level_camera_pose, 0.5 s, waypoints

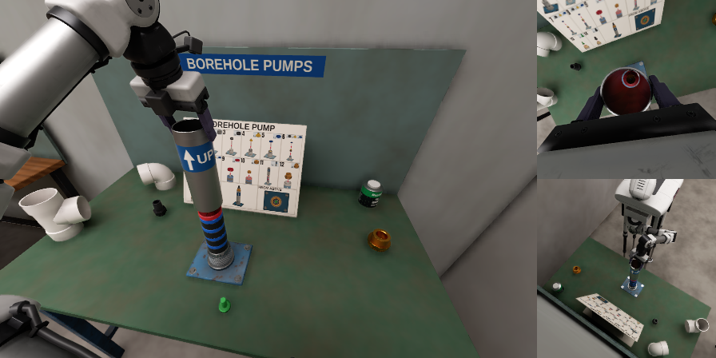R -160 175 409, 8 94 34, 97 1 -26, 75. Base. Head 5 36. Camera 647, 0 59 81, 100 0 0
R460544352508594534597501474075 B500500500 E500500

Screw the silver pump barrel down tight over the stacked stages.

R460578352509594534597500474064
